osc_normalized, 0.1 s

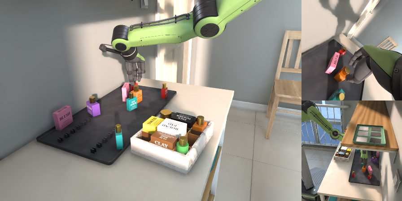R 374 -654 886, -6 -3 -100, -59 -81 5, 32, tips 15 23 125, 23 70 125, 6 70 125, -10 40 66. Base. Camera 571 202 1189, -27 -87 -41, -95 30 -1

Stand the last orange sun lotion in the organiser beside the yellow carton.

[-0.010, -0.014, -0.021, 0.010, -0.007, -0.028, 0.34, 0.000, 0.000, 0.000, 0.000, 0.000, 0.000, 0.000, 0.000, 0.000, 0.000, 0.000, 0.000, 0.000, 0.000, 0.000]
